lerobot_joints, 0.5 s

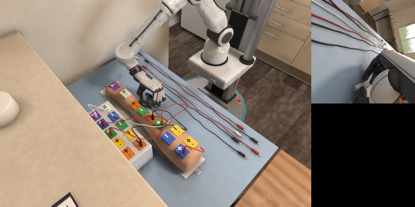R joints 14 31 95 -109 -91 34, 619 30 3, 40 30 -86, -63 78 -2, 7, tips 22 46 154, 25 87 156, 8 61 105, -14 57 94, -31 55 85. Torso joints 362. Base. Camera 1013 553 860, -39 -48 -79, -74 67 -3
{"j1.pos": 14.3, "j2.pos": 31.1, "j3.pos": 95.4, "j4.pos": -108.9, "j5.pos": -91.2, "j6.pos": 33.6, "grip.pos": 5, "thumb_x.pos": 22.1, "thumb_y.pos": 46.1, "thumb_z.pos": 153.6, "index_x.pos": 25.0, "index_y.pos": 87.3, "index_z.pos": 156.0, "middle_x.pos": 8.4, "middle_y.pos": 61.3, "middle_z.pos": 105.0, "ring_x.pos": -14.0, "ring_y.pos": 56.8, "ring_z.pos": 94.0, "little_x.pos": -30.6, "little_y.pos": 55.1, "little_z.pos": 84.8, "t1.pos": 361.6, "forward.pos": 0.0, "left.pos": 0.0, "turn_left.pos": 0.0}

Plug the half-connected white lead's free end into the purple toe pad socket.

{"j1.pos": 15.1, "j2.pos": 27.7, "j3.pos": 101.3, "j4.pos": -109.5, "j5.pos": -90.1, "j6.pos": 31.0, "grip.pos": 6, "thumb_x.pos": 26.9, "thumb_y.pos": 44.6, "thumb_z.pos": 156.2, "index_x.pos": 24.4, "index_y.pos": 87.9, "index_z.pos": 156.4, "middle_x.pos": 8.3, "middle_y.pos": 61.7, "middle_z.pos": 105.5, "ring_x.pos": -14.0, "ring_y.pos": 56.8, "ring_z.pos": 94.1, "little_x.pos": -30.3, "little_y.pos": 55.1, "little_z.pos": 84.9, "t1.pos": 361.0, "forward.pos": 0.2, "left.pos": 0.0, "turn_left.pos": 0.0}
